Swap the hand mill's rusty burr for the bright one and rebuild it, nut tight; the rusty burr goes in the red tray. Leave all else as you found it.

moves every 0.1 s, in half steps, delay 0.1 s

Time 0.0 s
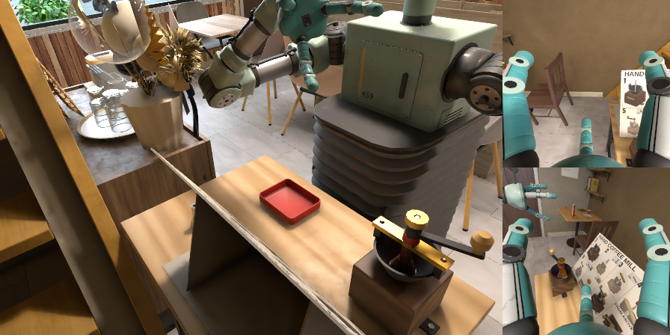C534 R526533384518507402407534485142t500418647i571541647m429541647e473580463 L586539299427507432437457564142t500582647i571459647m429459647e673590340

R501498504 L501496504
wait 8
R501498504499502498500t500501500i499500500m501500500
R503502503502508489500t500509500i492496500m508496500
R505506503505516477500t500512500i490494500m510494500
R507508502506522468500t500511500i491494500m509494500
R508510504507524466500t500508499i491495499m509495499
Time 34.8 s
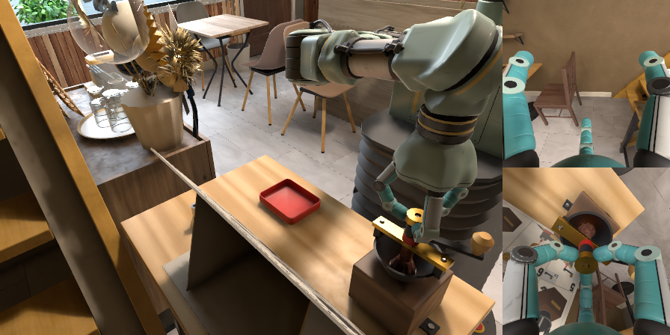C534 R554589338500600500579500439023t500480631i516509631m482510632e524545401 L610539270427507432437457564142t500582647i571459647m429459647e696590311

R501496504500370500500i487493491
R501496504499368498500
R501496504499368498500i487494491
R501496504499370498500
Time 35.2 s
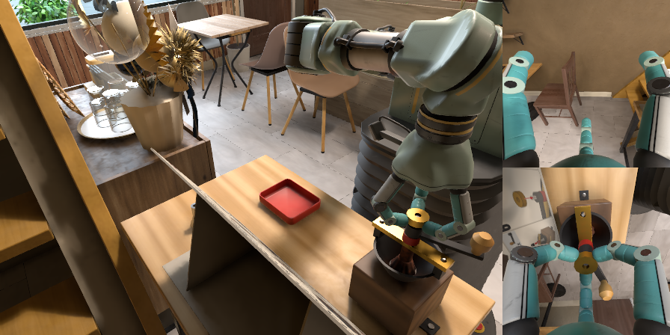C534 R554589338500600500599500515023t500481631i516508631m482510632e524541402 L610539270427507432437457564142t500582647i571459647m429459647e696590311

R503496503498370501500e506488500
R503496503498370501500
R503496503498368501500
R503496503500368500500
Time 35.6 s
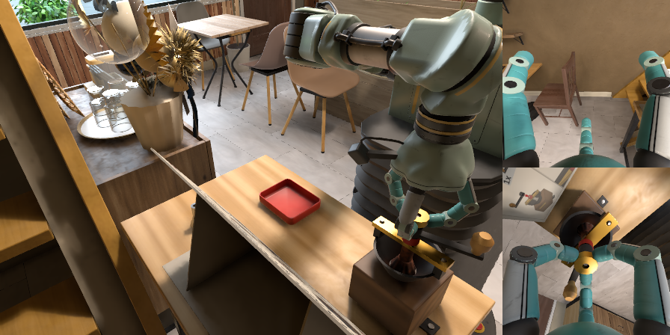C534 R553589338501600500558500581023t500480631i516508631m483509632e525538403 L610539270427507432437457564142t500582647i571459647m429459647e696590311

R504496505500370500500
R504496505500370500500
R504496505500370500500
R504496505500368500500e508494497
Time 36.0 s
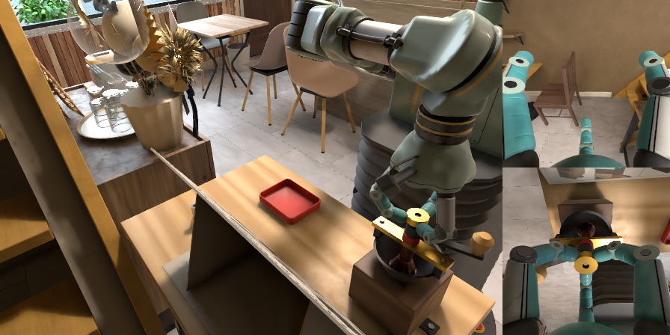C534 R553589338501600500481500598023t500480631i517508631m483509632e526535403 L610539270427507432437457564142t500582647i571459647m429459647e696590311

R504496505500368500500
R502496506500370500500
R502496506500370500500
R502496506500370500500
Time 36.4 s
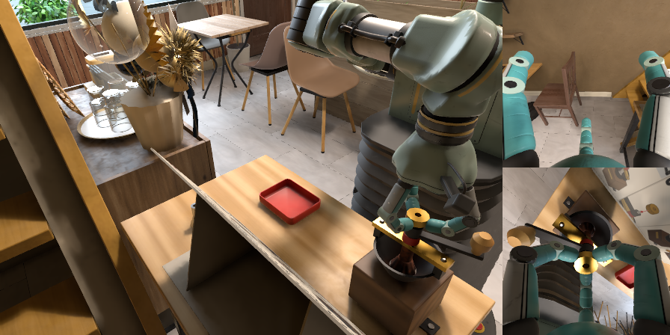C534 R554589338500600501416500554023t500480631i517508631m483510632e527533403 L610539270427507432437457564142t500582647i571459647m429459647e696590311

R502496506500370500500i486495491
R502496506500370500500
R502496506500370500500
R502496506499368498500
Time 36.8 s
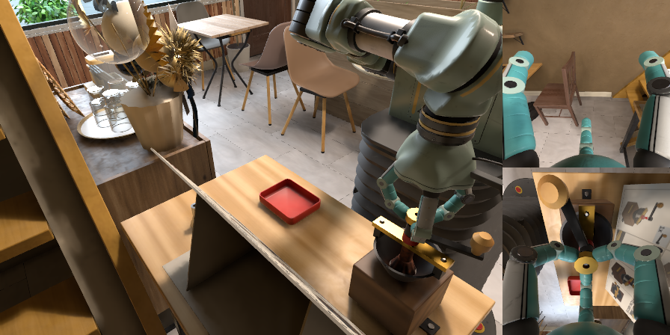C534 R554589338500600501403500477023t500481631i517508631m483510632e528531404 L610539270427507432437457564142t500582647i571459647m429459647e696590311

R500496506499368498500e501502497
R500496506500394500500
R500496506500436500500
hold
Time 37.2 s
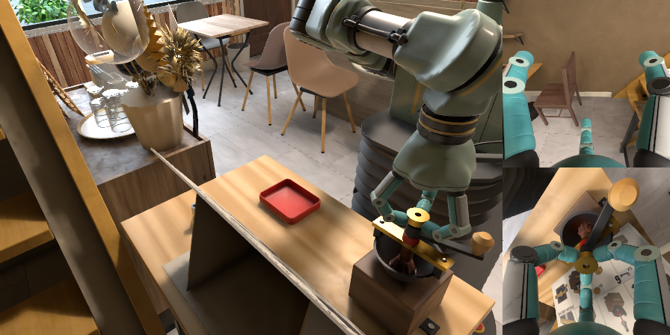C534 R554589338500600501443500418023t500481631i516509631m483510632e528530404 L610539270427507432437457564142t500582647i571459647m429459647e696590311

hold
hold
hold
R499496504498508501500t500504498i492497496m508495496
R499496504498516501500t500500499i499500500m501500500
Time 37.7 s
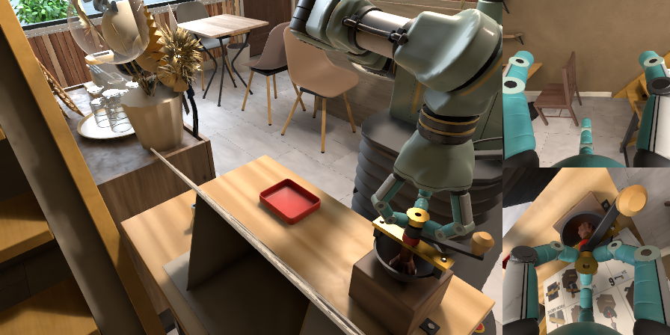C534 R554589338500600501448500414023t500481631i516509631m483510632e528530404 L610539270427507432437457564142t500582647i571459647m429459647e696590311

R499496504500530500500t500498500i501501500m499501500
R499496504500548500500t500497500i502501500m498501500
R501498504500580500500t500497500i502502499m497501499
R501498504500610500500
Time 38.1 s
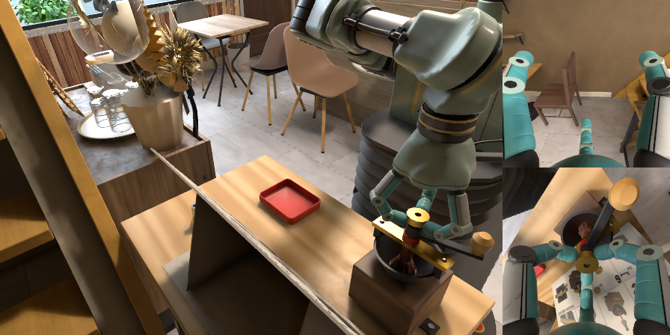C534 R554589338500600500435500424027t500479631i519509632m482512632e528530404 L610539270427507432437457564142t500582647i571459647m429459647e696590311

R499498504500628500500
R501496504500634500500m499500500
R501496502500634500500i500501500e498516494
R501496502500634500500
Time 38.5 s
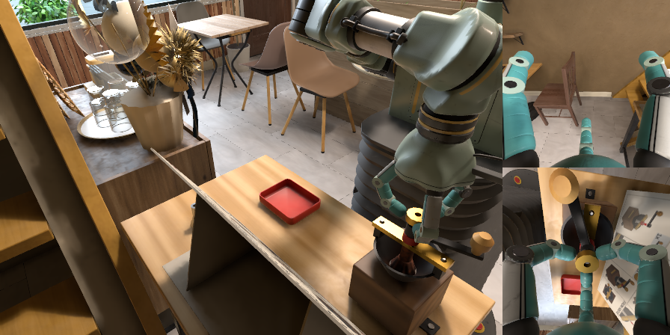C534 R554589338500600501401500486031t500477631i521511631m480512632e528531404 L610539270427507432437457564142t500582647i571459647m429459647e696590311

R501498504500634500500
R499498504500636500500t500499501i501500501
R499498504498636501500i501501501m499500501
R499498504501636502500
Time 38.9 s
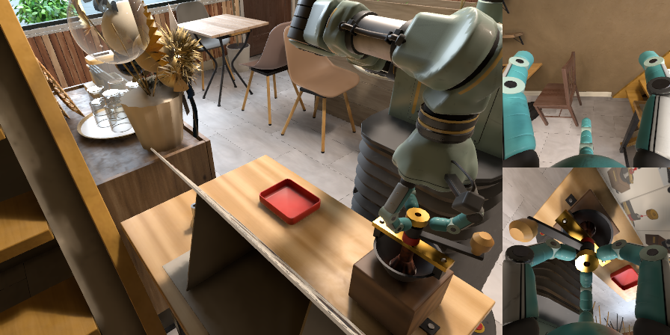C534 R554589338501600501423500564032t500476631i521512631m479512632e527533404 L610539270427507432437457564142t500582647i571459647m429459647e696590311

R501496504500634500500e497516492
R501496504500634500500
R501496502500634500500
R501498504500636500500
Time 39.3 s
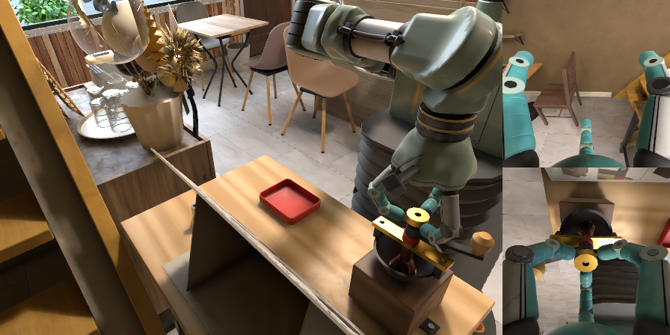C534 R554588338501600500495500600033t500476632i521512632m479512633e526535403 L610539270427507432437457564142t500582647i571459647m429459647e696590311

R501498504500636500500
R501498504500636500500e499520492
R501496504500634500500
R501498502500634500500
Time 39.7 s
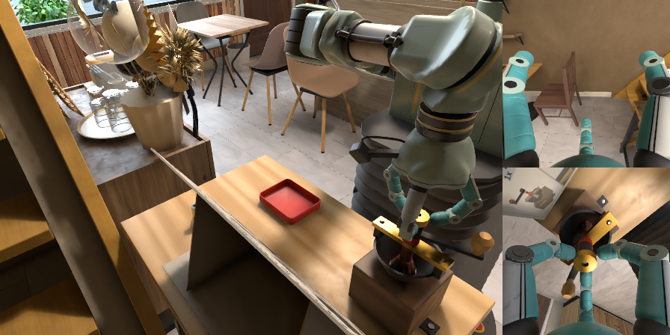C534 R554588338501600500571500570033t500476632i521512632m479512633e525537403 L610539270427507432437457564142t500582647i571459647m429459647e696590311

R501496502500634500500
R501498504500636500500e501524489
R501496504500634500500
R501498504500634500500
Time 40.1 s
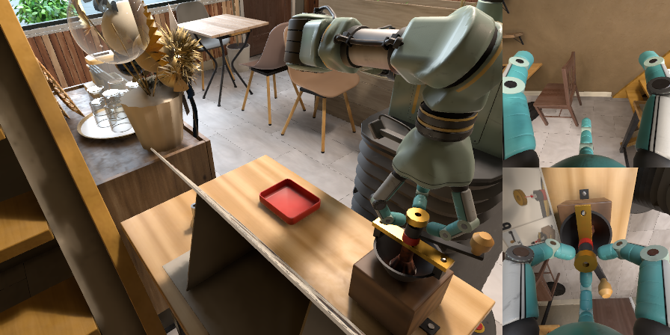C534 R554588338500600499600500494033t500476632i521512632m479512633e524541402 L610539270427507432437457564142t500582647i571459647m429459647e696590311

R501498504500634500500
R501498504500636500500
R501498504500636500500
R501496502500628500500
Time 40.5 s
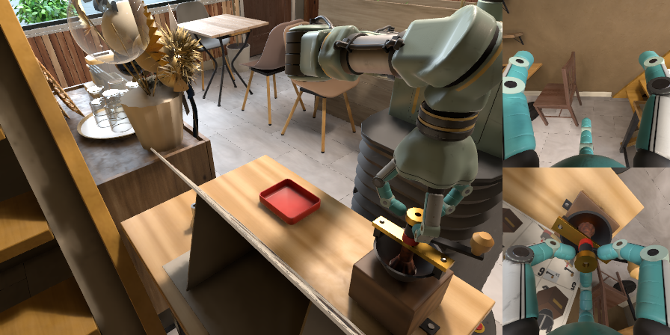C534 R554588338500600499563500422033t500476632i521512632m479512633e524544401 L610539270427507432437457564142t500582647i571459647m429459647e696590311

R501496502500588500500e507518489
R501498504500544500500
hold
hold
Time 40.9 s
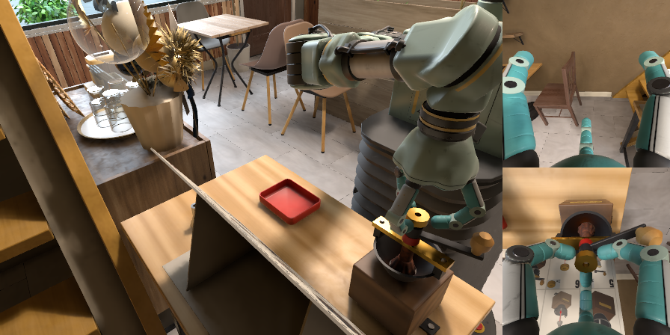C534 R554588338499600500509500400033t500476632i521512632m479512633e524548400 L610539270427507432437457564142t500582647i571459647m429459647e696590311

hold
Rt500504501i497498501m504498500
Rt500505501i496498501
Ri496498500m505498500
Rt500504500i495497500m500500499
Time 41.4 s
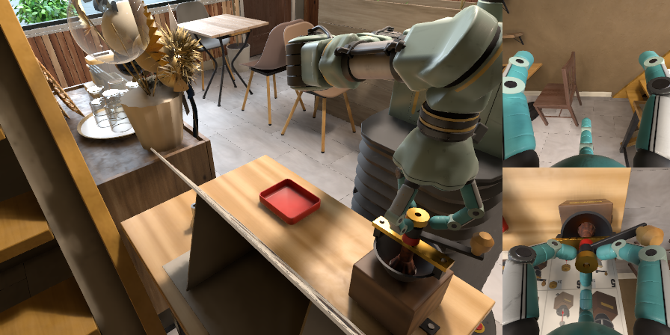C534 R554588338499600500508500400029t500478633i519511633m480511633e524548400 L610539270427507432437457564142t500582647i571459647m429459647e696590311

Rt500499499i499499499m501499499
Rt500503497i493496496m507496496
Rt500507495i489493492m513493493
Ri488493492m513493492
R499496504500492500500
R499496504500456500500i489495493m511494493
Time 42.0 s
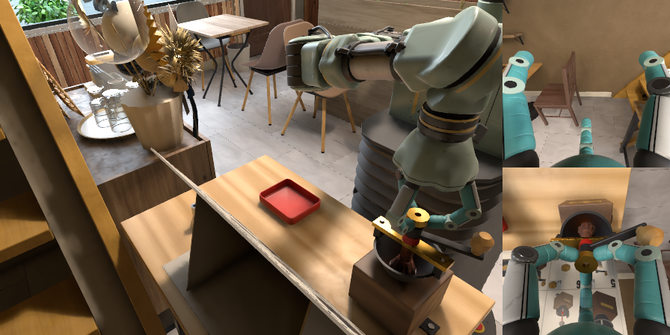C534 R554588338499600500508500400023t500481632i517509632m482510632e524548400 L610539270427507432437457564142t500582647i571459647m429459647e696590311

R499494504500412500500
R499496504500382500500t500507496i488494492m513493492
R501496504500372500500t500506496i489495493m511494493
R501496504499370498500t500507496i488494492m513493492
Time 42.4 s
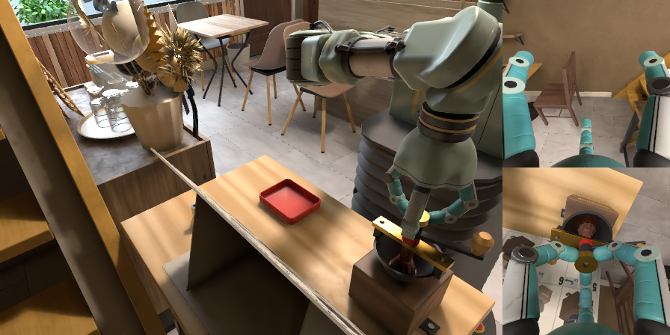C534 R554588338499600500549500413023t500481632i517509632m482510632e524545401 L610539270427507432437457564142t500582647i571459647m429459647e696590311

R501496502499370498500t500508495i487493490m515492490e503484503
R501494502500370500500t500510494i486492489m516492489
R501496502500370500500i486492490
R501496504500370500500
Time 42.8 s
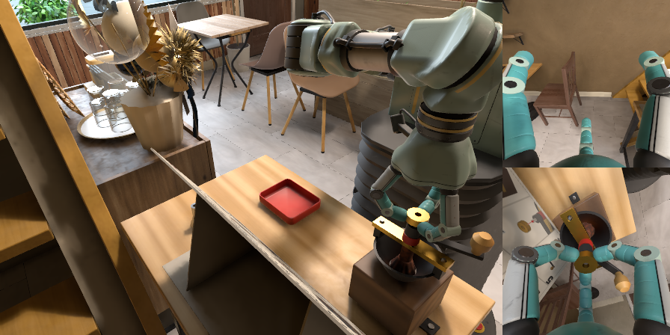C534 R554588338500600500597500474023t500481631i516509632m482509632e524541402 L610539270427507432437457564142t500582647i571459647m429459647e696590311

R501494504500370500500
R503494503500368500500
R503494503500368500500e506492500
R503494503499368498500
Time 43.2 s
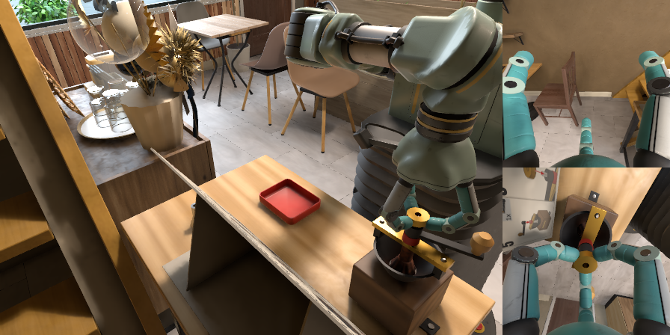C534 R553588338500600500585500552022t500481631i516509632m482509632e525537403 L610539270427507432437457564142t500582647i571459647m429459647e696590311

R503496503499370498500
R504496505500370500500
R504494505498370501500
R504494505500370500500
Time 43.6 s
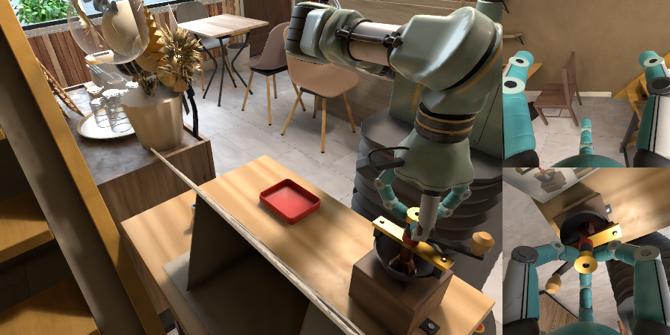C534 R553588338501600500521500598022t500481631i517509632m482509632e526536403 L610539270427507432437457564142t500582647i571459647m429459647e696590311

R504496505500370500500
R504496505500368500500
R504494505500368500500
R503494508500368500500
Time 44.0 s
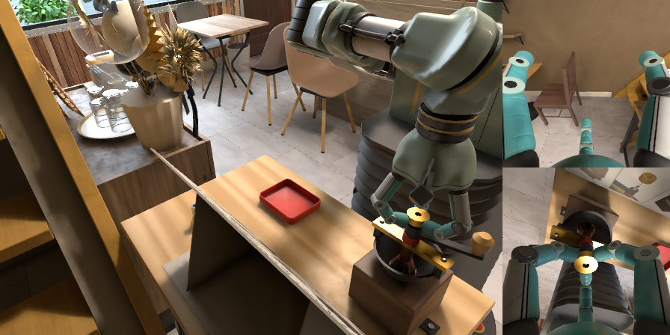C534 R553588338500600500444500583022t500481631i517508632m482509632e527533403 L610539270427507432437457564142t500582647i571459647m429459647e696590311

R503496508500370500500i485494490
R503494508500370500500e506496498
R502494506500370500500e505500496
R502494506500370500500
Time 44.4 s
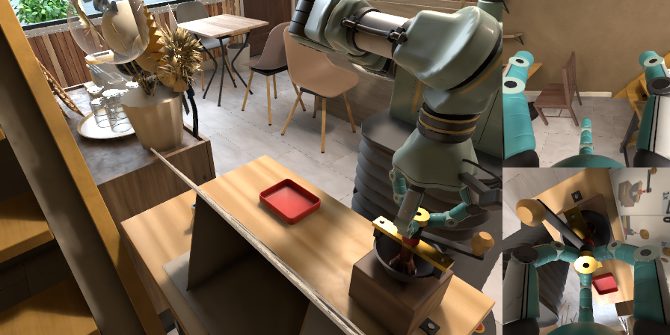C534 R554588338500600501401500517022t500481631i517509632m483510632e528531404 L610539270427507432437457564142t500582647i571459647m429459647e696590311

R500494506500370500500
R500494506500370500500
R499496504500376500500
R499496504500414500500
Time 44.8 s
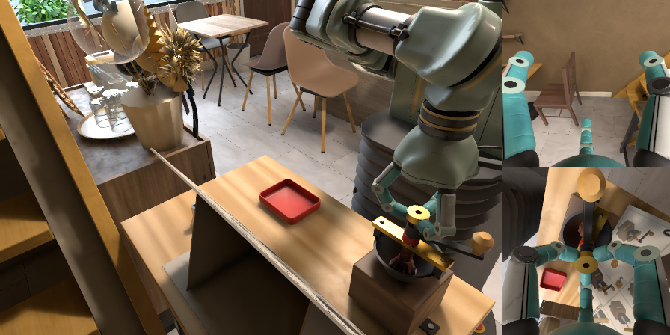C534 R554588338500600500420500440022t500482631i517509632m483510632e528529404 L610539270427507432437457564142t500582647i571459647m429459647e696590311

hold
R499496504500488500500
Rt500508496i486494491m514492491
Rt500509495i485494489m515491489
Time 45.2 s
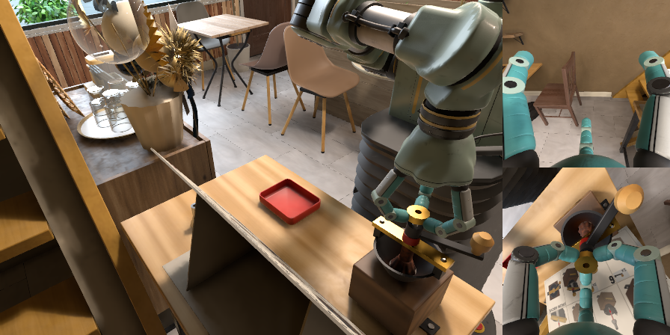C534 R554587338500600500448500415022t500482631i517509632m482510632e529529404 L610539270427507432437457564142t500582647i571459647m429459647e696590311

hold
R501486504t500508495i485494490m515492490
R500474506500502500500i486494491
R498458511500512500500
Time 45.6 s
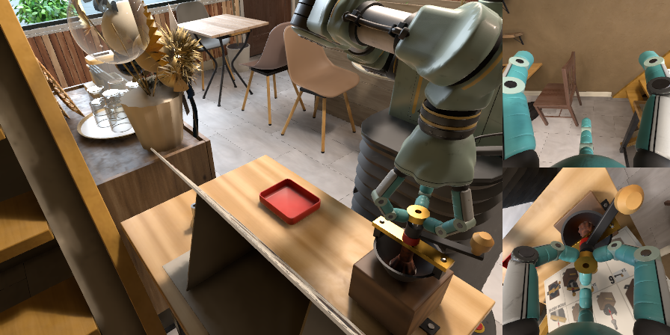C534 R554587338500600501448500415022t500481631i516509631m482509632e529529404 L610539270427507432437457564142t500582647i571459647m429459647e696590311

R493454517500524500500t500505498i491497495m511495494
R489462525498534501500m510495494
R484478533498540501500t500506497i489496494m512494492
R475498551500544500500t500507496i488495493m513493491
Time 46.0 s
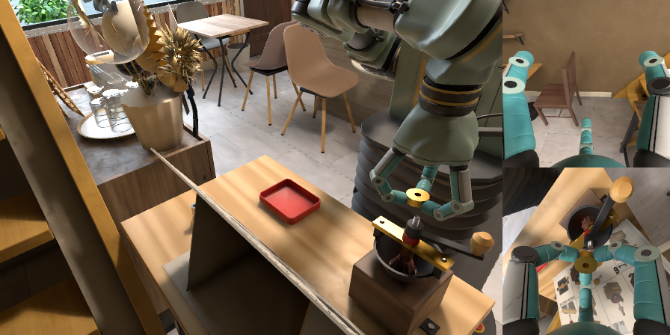C534 R553580340499600500438500422023t500481632i516509632m482509632e529524407 L610539270427507432437457564142t500582647i571459647m429459647e696590311

R468512561500544500500t500508495i487494492m515492490
R471518556500544500500
R478520541500544500500
R486526532502544499500t500505497i491497495m511495493e469528515
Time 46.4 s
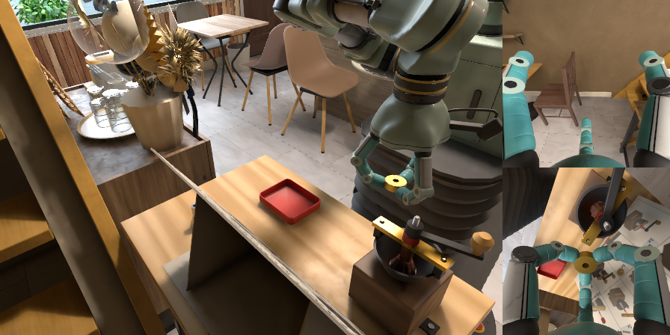C534 R548582349499600500419499441023t500481632i516509632m482509632e521524415 L610539270427507432437457564142t500582647i571459647m429459647e696590311

R487532530502544499500e467532515
R484540535500544500500
R481542538500544500500
R480544541500544500500
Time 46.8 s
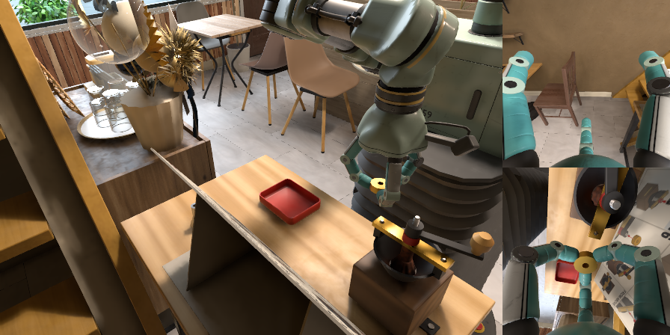C534 R545587354500600501406500465023t500481632i516509632m482509632e515529418 L610539270427507432437456564142t500582647i571459647m429459647e696590311

R479542539500544500500
R481544538500544500500
R481544538500546500500
R481544538500546500500
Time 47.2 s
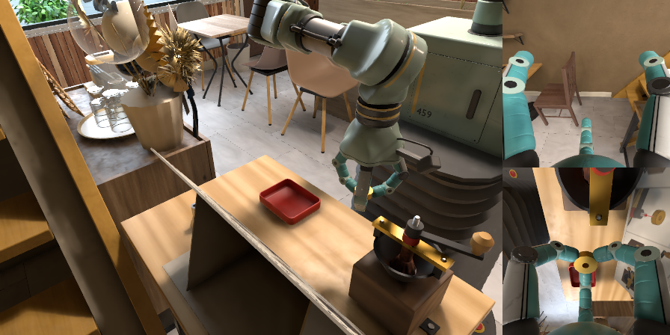C534 R541596361500600501400500492023t500481632i516509632m482509632e508534423 L610539270427507432437457564142t500582647i571459647m429459647e696590311

R481544538500544500500
R481544538500544500500
R481544538500544500500
R481544538500544500500
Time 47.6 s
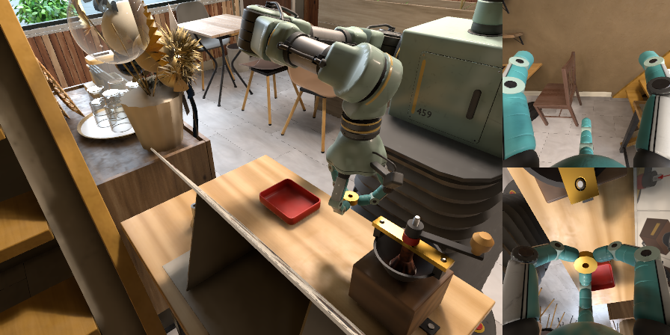C534 R538604368500600501402500520023t500481632i516509632m482509632e503541428 L610539270427507432437457564142t500582647i571459647m429459647e696590311

R481544538500544500500
R484536533500544500500
R488530527500546500500
R491526522500544500500
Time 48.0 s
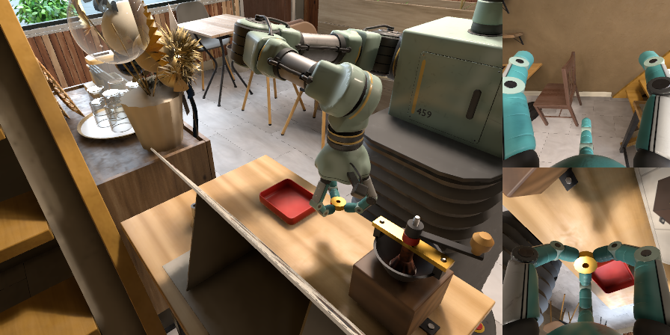C534 R534612374500600501411500546023t500481632i516509632m482509632e498547434 L610539270427507432437457564142t500582647i571459647m429459647e696590311

R491532522500544500500
R489550523500544500500
R489572523500542500500i492496496
R493580517500530500500
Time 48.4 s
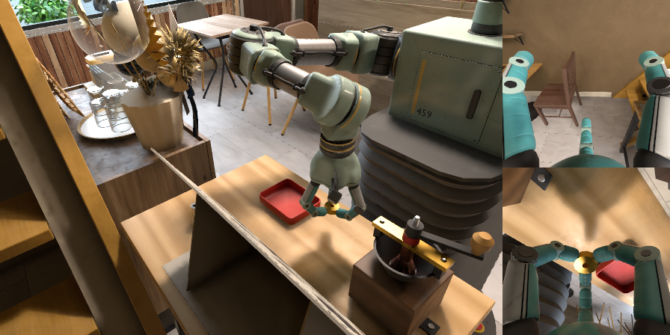C534 R532619377501600501428500569023t500481632i516509632m482509632e496553437 L610539270427507432437457564142t500582647i571459647m429459647e696590311

R497572510
R499552504
R501534502499502503500
R501516502
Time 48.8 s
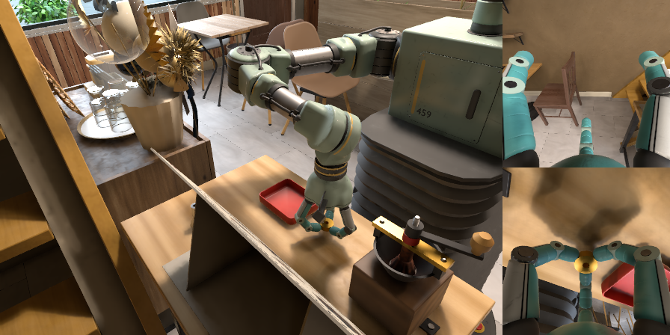C534 R531632379501600501438500578023t500481632i517509632m482509632e494563438 L610539270427507432437457564142t500582647i571459647m429459647e696590311

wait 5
R501498502
hold
hold
Rt500502499i495498498m506497497
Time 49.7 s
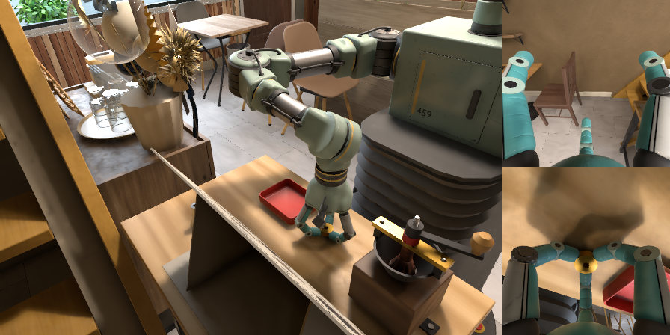C534 R531635379500600500438500578023t500481632i517509632m482509632e494564438 L610539270427507432437457564142t500582647i571459647m429459647e696590311

Rt500500499i499500500m501500500
Rt500499500i501501500m499501500
Rt500497500i502501500m498501500
Rt500496500i503502499m497502499
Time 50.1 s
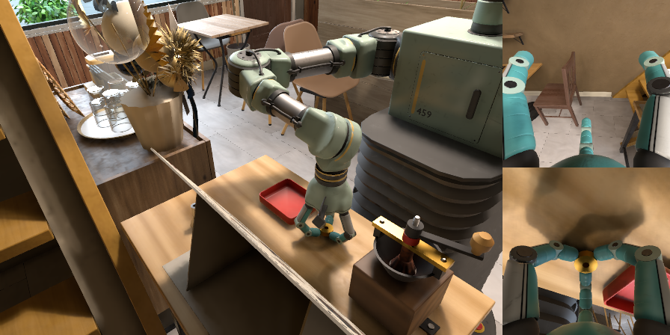C534 R531635379500600500438500578026t500479632i518510633m480510633e494564438 L610539270427507432437457564142t500582647i571459647m429459647e696590311

hold
Ri503502500
Rt500499500m499501500
Rm500501501
Rt500499501i501501500
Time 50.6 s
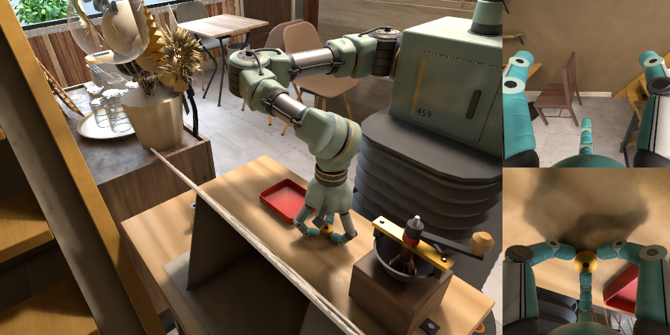C534 R531635379500600500438500578034t500475632i522512633m478513632e494564438 L610539270427507432437457564142t500582647i571459647m429459647e696590311

R501496502
hold
R501476502
R501444502500502500500e501474502
R503414497500506500500
R507400489500514500500
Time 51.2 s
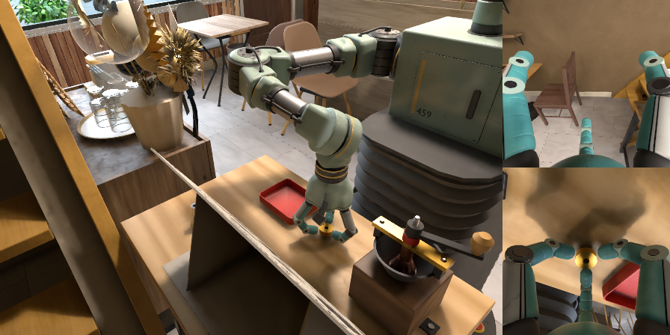C534 R531631379500600500438500579035t500475633i522513632m478513633e494562438 L610539270427507432437457564142t500582647i571459647m429459647e696590311

R513400481500520500500
R517406475500526500500
R521406468500530500500
R523398461500532500500
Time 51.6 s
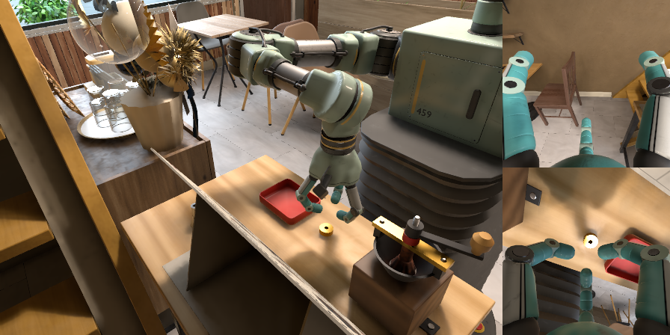C534 R533614376500600500447500585035t500475633i522513632m478513633e496552436 L610539270427507432437457564142t500582647i571459647m429459647e696590311

R526388458500532500500
R529382454500532500500
R531386449500534500500
R536398444500536500500
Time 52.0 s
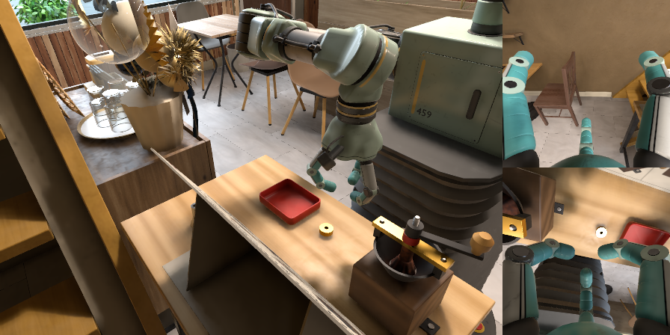C534 R537595368500600500465500594035t500475633i522513632m478513633e503540429 L610539270427507432437457564142t500582647i571459647m429459647e696590311

R542418431499536498500
R549442414500532500500
R555466406498530501500
R553484408498528501500
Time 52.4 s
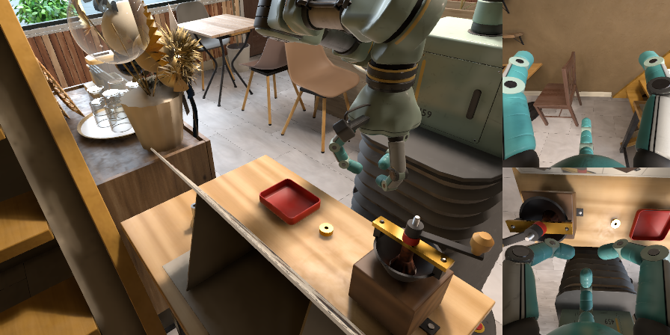C534 R544579355501600501486499599035t500475633i522513632m478513633e514530418 L610539270427507432437457564142t500582647i571459647m429459647e696590311

R544508424498526501500
R533534447498522501500
R519556468498514501500e514550461
R508564487
